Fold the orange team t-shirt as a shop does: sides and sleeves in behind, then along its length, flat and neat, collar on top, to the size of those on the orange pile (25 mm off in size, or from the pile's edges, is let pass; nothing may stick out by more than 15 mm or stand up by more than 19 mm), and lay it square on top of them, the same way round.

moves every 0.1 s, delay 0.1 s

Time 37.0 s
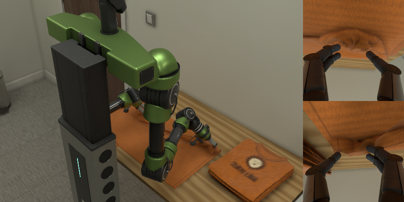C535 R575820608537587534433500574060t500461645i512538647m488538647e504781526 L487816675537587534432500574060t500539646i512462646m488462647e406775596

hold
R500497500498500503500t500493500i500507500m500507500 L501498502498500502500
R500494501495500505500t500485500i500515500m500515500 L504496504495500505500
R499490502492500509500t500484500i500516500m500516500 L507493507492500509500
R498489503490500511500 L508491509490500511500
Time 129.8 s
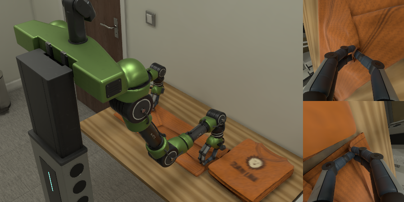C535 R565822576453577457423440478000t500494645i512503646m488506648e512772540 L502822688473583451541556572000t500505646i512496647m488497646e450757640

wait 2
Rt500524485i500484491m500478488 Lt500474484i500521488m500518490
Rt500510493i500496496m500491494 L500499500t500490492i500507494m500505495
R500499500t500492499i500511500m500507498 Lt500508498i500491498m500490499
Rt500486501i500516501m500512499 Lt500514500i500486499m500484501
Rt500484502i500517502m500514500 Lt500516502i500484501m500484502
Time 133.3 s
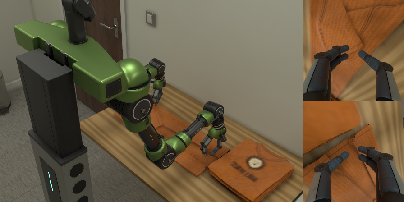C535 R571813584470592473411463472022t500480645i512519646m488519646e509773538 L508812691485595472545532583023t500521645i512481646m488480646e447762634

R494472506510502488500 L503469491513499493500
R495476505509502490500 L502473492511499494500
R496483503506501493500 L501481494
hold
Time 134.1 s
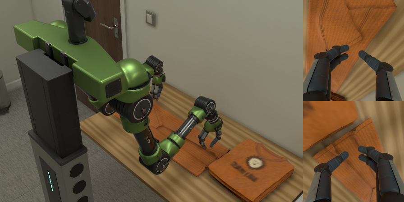C535 R570803586485598486406481471022t500480645i512519646m488519646e503776533 L509801688494599487546514588023t500521645i512481646m488480646e442768626

L488505501502498499500t500505500i500495500m500495500
L476511502504495499500t500513500i500486500m500487500
L463519503505492498500t500520500i500479500m500479500
L454523504506491498500t500525500i500475500m500475500
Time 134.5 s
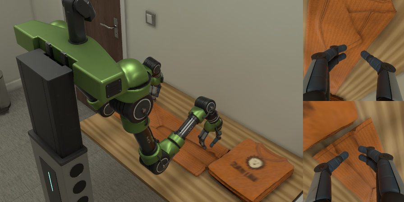C535 R570803586485598486406481471022t500480645i512519646m488519646e503776533 L505803689495599489543512589039t500529645i512473647m488472647e440770624

L449526505506490498500t500522500i500478500m500478500
L448527505507489498500
L452524505507490498500t500506500
L459521503506491498500
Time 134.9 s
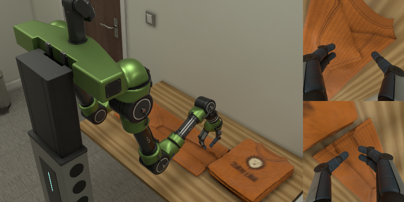C535 R570803586485598486406481471022t500480645i512519646m488519646e503776533 L490811691498600496533505594088t500553646i512449647m488448647e428776617

L473513502
L485507500
hold
hold
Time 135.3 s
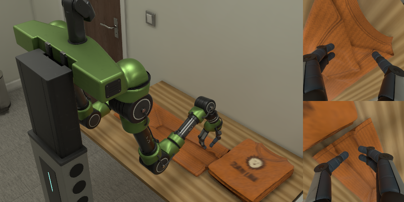C535 R570803586485598486406481471022t500480645i512519646m488519646e503776534 L482815692500600500527500596090t500554646i512448647m488447647e421778612

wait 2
L499503499
L499507499499500500500
L499512500498500500500
L499515500497500500500
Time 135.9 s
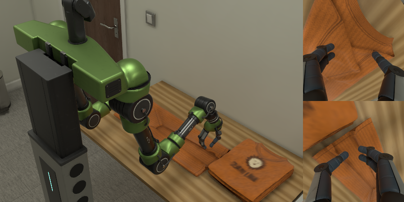C535 R570803586485598486406481471022t500480645i512519646m488519646e503776534 L481817692500600500527500596090t500554646i512448647m488447647e421778611

L500515500497500501500
L500515499497500501500
L500513499
L499512499
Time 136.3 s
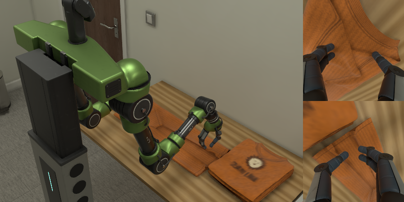C535 R570803586485598486406481471022t500480645i512519646m488519646e503776534 L481822692499600496527504596090t500554646i512448647m488447647e421778612

L499510499499500500500
L499508499
L499506499
L499504500
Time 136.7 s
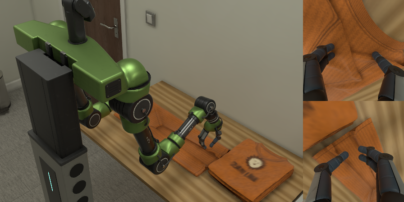C535 R570803586485598486406481471022t500480645i512519646m488519646e503776534 L481825692499600495527505596090t500554646i512448647m488447647e421778612

hold
hold
hold
hold
L498501501
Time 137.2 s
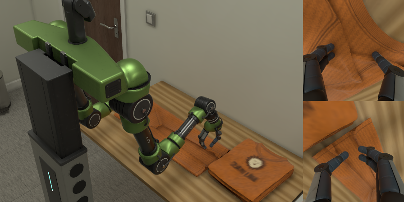C535 R570803586485598486406481471022t500480645i512519646m488519646e503776534 L481826692499600495527505596090t500554646i512448647m488447647e421778612

L497500502
L494500505
L492500507500499500500
L490500509
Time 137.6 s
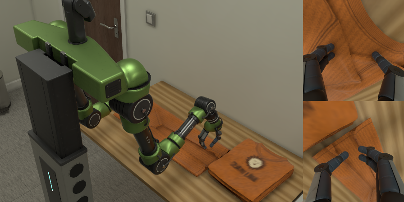C535 R570803586485598486406481471022t500480645i512519646m488519646e503776534 L480826693499600495527505596090t500554646i512448647m488447647e421778612

L488500511
L486500513500499500500t500501500
L485500514
L485500514500498500500
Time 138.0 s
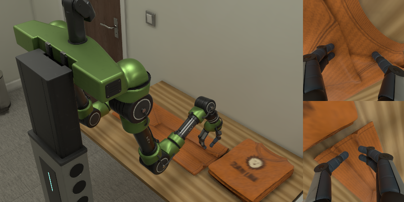C535 R570803586485598486406481471022t500480645i512519646m488519646e503776534 L476826697499600495526505596090t500554646i512448647m488447647e421778613

L484500515
L483500516
L483500517500499500500
L484500516500498500500
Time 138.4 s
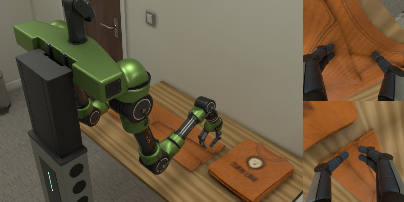C535 R570803586485598486406481471022t500480645i512519646m488519646e503776534 L472826702499600495524505597090t500554646i512448647m488447647e420778615

L484500516
L485500514
L485500513
L487500511500499501500
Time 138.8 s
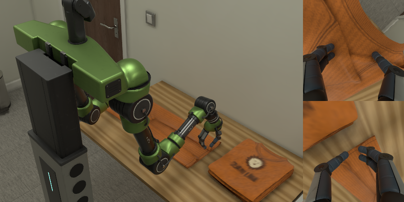C535 R570803586485598486406481471022t500480645i512519646m488519646e503776534 L467826707499600495523505597090t500554646i512448647m488447647e420777618

L489500510
L492500508500499500500t500502500
L494500506
Lt500502499
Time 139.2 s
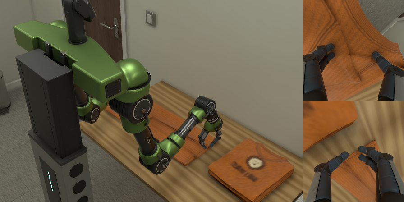C535 R570803586485598486406481471022t500480645i512519646m488519646e503776534 L464826710499600495522505597090t500554646i512448647m488447647e420777620

L497500502
hold
L499500500
hold
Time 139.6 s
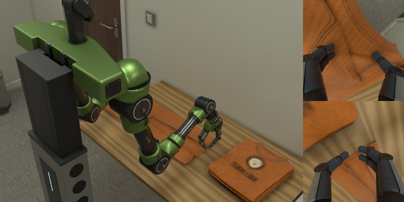C535 R570803586485598486406481471022t500480645i512519646m488519646e503776534 L463826711499600495522505597091t500555645i512448647m488447647e420777620

hold
R499499502t500494500i500506500m500506500 L500496499t500490501i500508500m500508500
R498499506 L500491499t500486501i500512500m500512500
R497499510 L500486498t500487501i500512500m500512500
R497499512 L501483497t500488500i500512500m500512500
R497499514 L502482496t500488500i500512500m500512500
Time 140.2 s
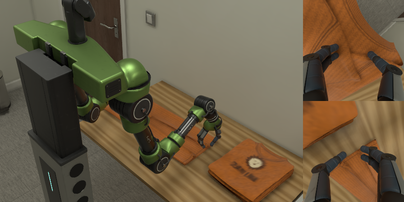C535 R569803588485598486406481471033t500474645i512525646m488525646e503776534 L463824711499600495522505597066t500542646i512459647m488458647e420777620

R497498516 L503481495t500488500i500512500m500512500
R496498519501498499500 L505482494500502500500t500496500i500507500m500508500
R496498521501496499500 L507482494500504500500t500488497i500509498m500509498
R495499523502494498500 L510483492500506500500t500496500i500503500m500503500
